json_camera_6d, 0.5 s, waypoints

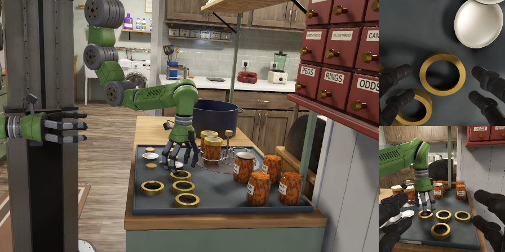R -302 1 891, 96 -1 28, 27 28 -92, 81, tips 18 -49 147, 18 48 147, -18 48 147, -18 -49 147. L -31 136 1104, -7 96 26, 70 -14 70, 72, tips 18 44 146, 18 -44 146, -18 -44 147, -18 44 147. Base. Camera 485, 7 -96 -27
{"right": {"position": [-0.302, 0.001, 0.891], "rotation": [0.065, -0.961, -0.269, 0.271, 0.277, -0.922], "gripper": 0.081, "thumb": [0.018, -0.049, 0.147], "index": [0.018, 0.048, 0.147], "middle": [-0.018, 0.048, 0.147], "ring": [-0.018, -0.049, 0.147]}, "left": {"position": [-0.031, 0.136, 1.104], "rotation": [-0.714, -0.233, 0.660, 0.696, -0.142, 0.704], "gripper": 0.072, "thumb": [0.018, 0.044, 0.146], "index": [0.018, -0.044, 0.146], "middle": [-0.018, -0.044, 0.147], "ring": [-0.018, 0.044, 0.147]}, "base": [0.000, 0.000, 0.000]}

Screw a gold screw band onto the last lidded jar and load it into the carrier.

{"right": {"position": [-0.302, 0.001, 0.891], "rotation": [0.065, -0.961, -0.269, 0.271, 0.277, -0.922], "gripper": 0.082, "thumb": [0.018, -0.049, 0.146], "index": [0.018, 0.049, 0.147], "middle": [-0.018, 0.049, 0.147], "ring": [-0.018, -0.049, 0.147]}, "left": {"position": [-0.030, 0.168, 1.112], "rotation": [-0.690, -0.239, 0.684, 0.721, -0.141, 0.678], "gripper": 0.072, "thumb": [0.018, 0.044, 0.146], "index": [0.018, -0.045, 0.146], "middle": [-0.018, -0.044, 0.147], "ring": [-0.018, 0.044, 0.147]}, "base": [0.000, 0.000, 0.000]}
